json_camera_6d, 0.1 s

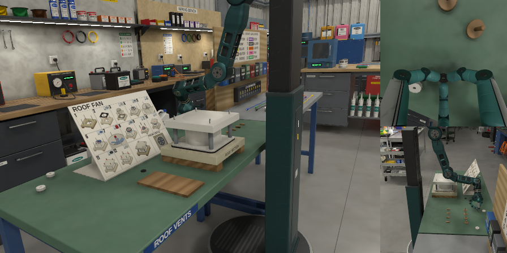R -15 5 1620, 6 97 25, -40 26 -88, 16, tips 0 -17 136, 14 8 136, -14 8 136. Base. Camera 1233, -6 -96 -26
{"arm": {"position": [-0.015, 0.005, 1.620], "rotation": [0.914, 0.052, -0.402, -0.401, 0.255, -0.880], "gripper": 0.016, "thumb": [0.000, -0.017, 0.136], "index": [0.014, 0.008, 0.136], "middle": [-0.014, 0.008, 0.136]}, "base": [0.000, 0.000, 0.000]}

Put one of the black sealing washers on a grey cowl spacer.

{"arm": {"position": [-0.019, -0.013, 1.607], "rotation": [0.924, 0.045, -0.379, -0.377, 0.257, -0.890], "gripper": 0.001, "thumb": [0.000, -0.012, 0.134], "index": [0.007, 0.004, 0.132], "middle": [-0.007, 0.004, 0.132]}, "base": [0.000, 0.000, 0.000]}
